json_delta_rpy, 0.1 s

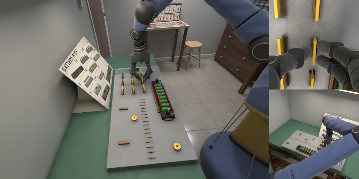R 550 -623 885, -6 2 -100, -87 49 7, 9, tips 0 -16 176, 15 15 178, -15 15 178. Base. Camera 930 -92 1332, -40 -66 -64, -83 55 -5

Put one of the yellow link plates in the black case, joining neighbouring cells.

{"arm": {"position": {"x": 0.2, "y": 0.0, "z": -0.5}, "grip": 0.01, "thumb": {"thumb_x": 0.0, "thumb_y": 1.5, "thumb_z": 0.0}, "index": {"index_x": 0.0, "index_y": -2.3, "index_z": 0.1}, "middle": {"middle_x": 0.0, "middle_y": -1.4, "middle_z": 0.0}}}
